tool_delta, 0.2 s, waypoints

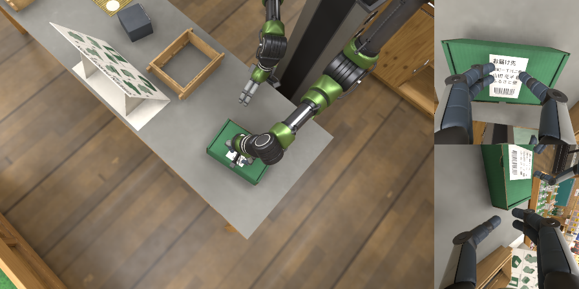R 158 1024 483, -41 67 -62, -37 -74 -55, 18, tips 0 -18 145, 12 17 146, -12 17 146. L 131 1052 273, 0 100 0, -83 0 56, 41, tips 0 30 145, 12 -28 147, -12 -28 146. Base. Camera 1167, 5 96 28, 100 -5 0

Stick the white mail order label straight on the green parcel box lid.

R500500500500500500533t500482500i500518500m500519500 L500501481500500500528t500515500i500485499m500485500 B500500500
